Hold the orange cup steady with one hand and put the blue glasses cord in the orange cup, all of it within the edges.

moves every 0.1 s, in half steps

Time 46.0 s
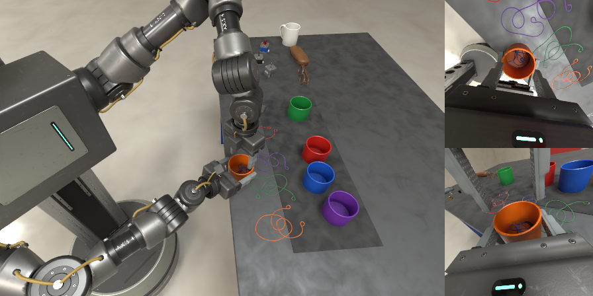C551 R518659364573525564566500425079e423633275 L515647361501600500566500425070e499547413

L500500500500500500540
hold
hold
hold
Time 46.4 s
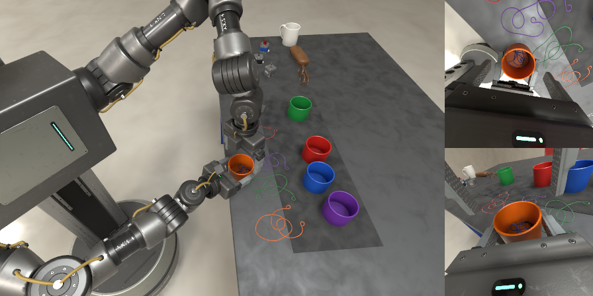C551 R518659364573525564566500425079e423633275 L515647361501600500566500425110e499547413

hold
hold
R500500500500500500531
hold
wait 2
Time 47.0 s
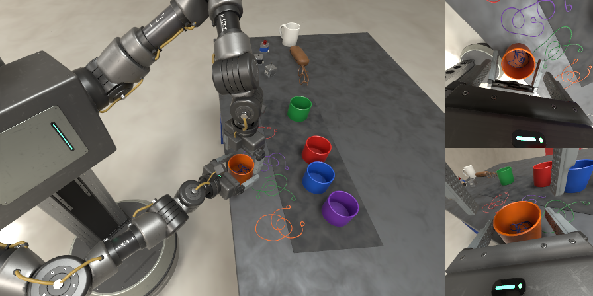C551 R518659364573525564566500425110e423633275 L515647361501600500566500425110e499547413

hold
hold
R494496494
R484494487
R466488471
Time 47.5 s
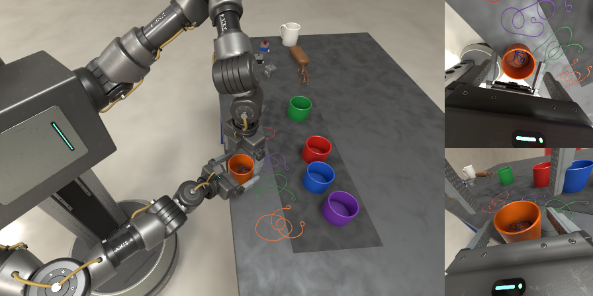C551 R517659363573525564566500425110e422633273 L515647361501600500566500425110e499547413

R445480455
R431474438 L498506499
R424470435 L498516499
R424466435 L498534499
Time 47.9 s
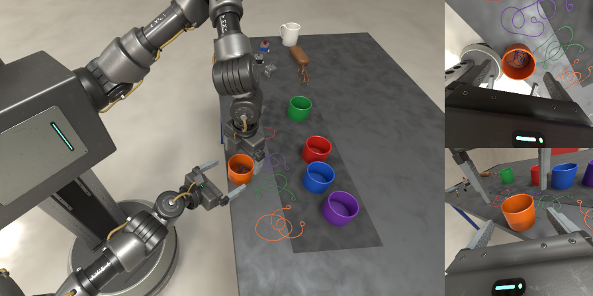C551 R504654352573525563566500425110e416633256 L515648361501600500566500425110e500547413

R426464438 L498550499502500501500
R440468448 L499552502
R456476463 L500542500
R475484480 L500528500e513522500
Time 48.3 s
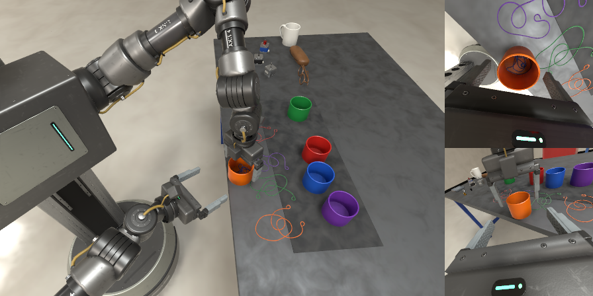C551 R492648341573525564566500425110e408630242 L515658361500600501566501424110e503552410

hold
R498498499
R500500500
L498498499500500500463
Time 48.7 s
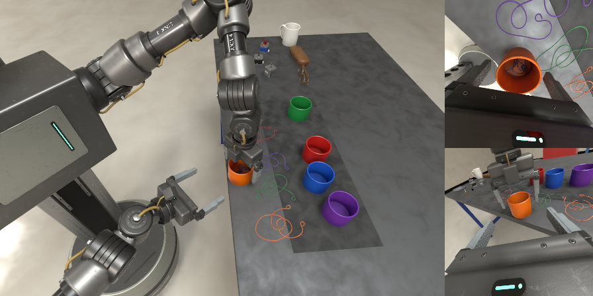C551 R491647340573525564566500425110e407629241 L515660361500600501566500425110e504554410

hold
hold
hold
hold
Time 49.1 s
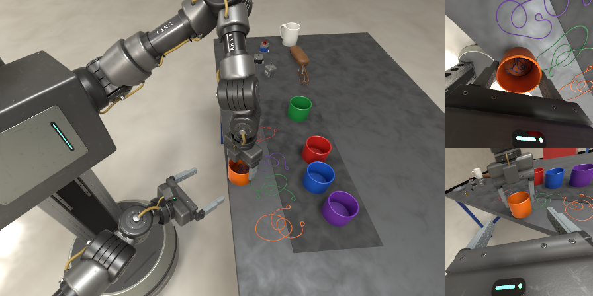C551 R491647340573525564566500425110e407629241 L515659361500600501566500425080e504554410

hold
hold
L500500500500500500493
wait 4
L500486500500496500500
L500466500500492500500
L500434500500486500500
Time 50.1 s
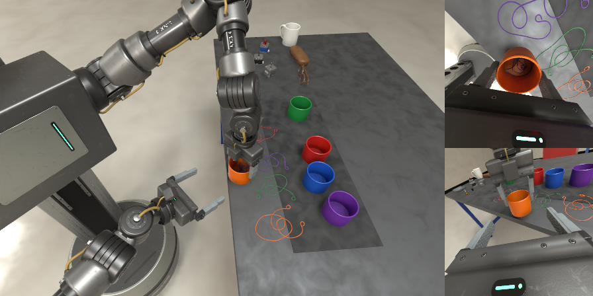C551 R491647340573525564566500425110e407629241 L515658361500600501567500426080e503552411

L502410505500480500500
L516408522500474500500
L534424543500468500500
L554454565500464500500
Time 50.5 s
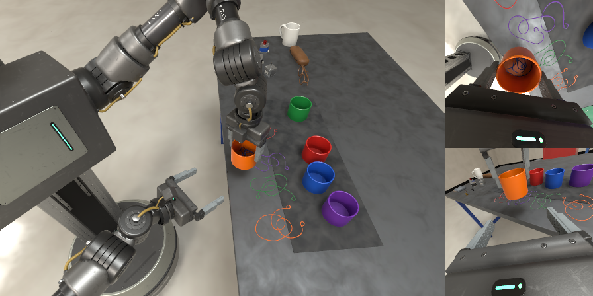C551 R490647340573525564566500425110e407629241 L518640365500600500579500439080e497545418

L564482579500464500500
L570496587500464500500
L570500589500464500500
L570500589503464499500
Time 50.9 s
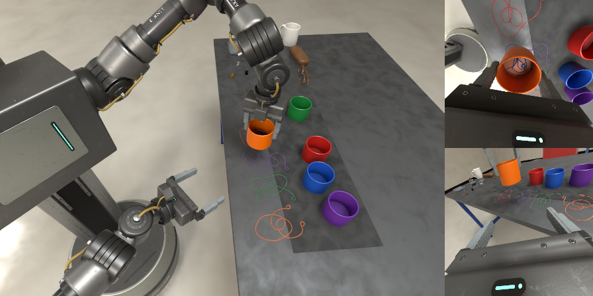C551 R491647340573525564566500425110e407629241 L531637382499600499592500461080e495548429

L570502587503466499500
L569508584501464498500
L563520578501462498500
L549546562501464498500
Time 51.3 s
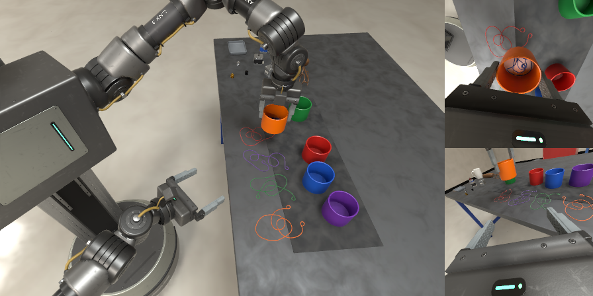C551 R491647340573525564566500425110e407629241 L544639399499600499599500485080e495553434

L534574543503468499500
L518584521501474498500
L507578508501480498500
L500554500500488500500
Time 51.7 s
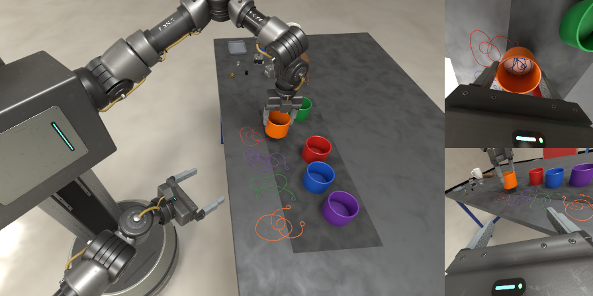C551 R491647340573525564566500425110e407629241 L549652404500600500600500503080e500562436

L498532499500494500500
L498514499
hold
hold
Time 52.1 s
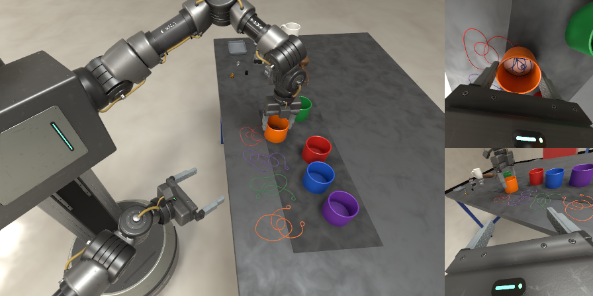C551 R491647340573525564566500425110e407629241 L549658404500600500600500507080e501565436

hold
L500502500500500500530
hold
hold
hold
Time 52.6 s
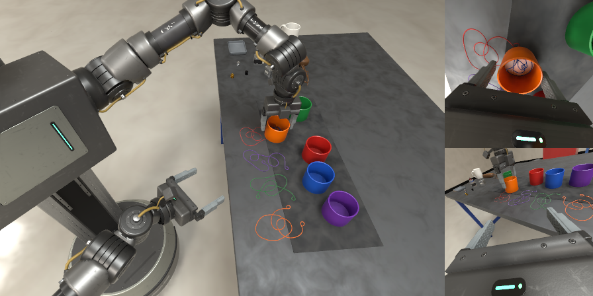C551 R491647340573525564566500425110e407629241 L549659404500600500600500507098e501565436

hold
L498498499
L498490499
L500478500
